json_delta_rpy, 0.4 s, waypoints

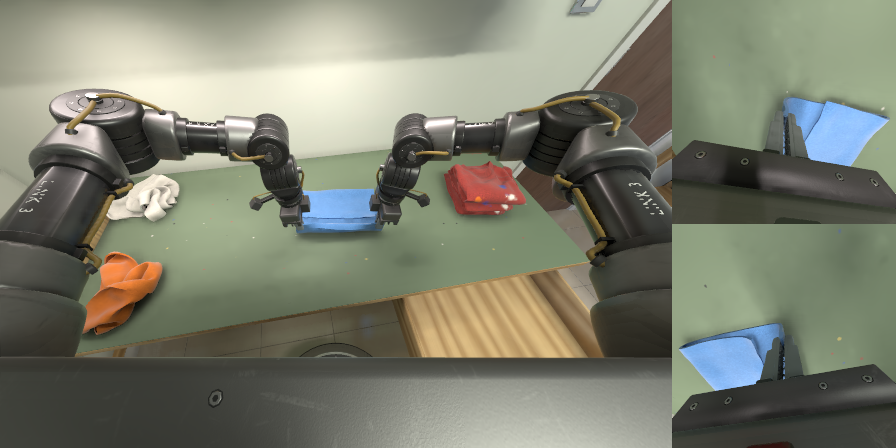R 517 -130 834, 2 7 -100, -100 -3 -2, 4. L 508 108 839, 3 -7 -100, 100 4 3, 4. Base. Head 0 54. Camera 122 0 1384, 58 0 -81, 0 -100 0

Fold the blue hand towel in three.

{"right": {"position": {"x": 49.5, "y": 1.2, "z": 20.3}, "rotation": {"roll": 0.0, "pitch": -1.1, "yaw": 0.5}, "grip": 0.02}, "left": {"position": {"x": 57.7, "y": 0.1, "z": 22.7}, "rotation": {"roll": 0.3, "pitch": -0.5, "yaw": 0.7}, "grip": 0.01}, "base": {"forward": -0.1, "left": 0.0, "turn_left": 0.0}, "head": {"pan": 1.0, "tilt": -0.6}}
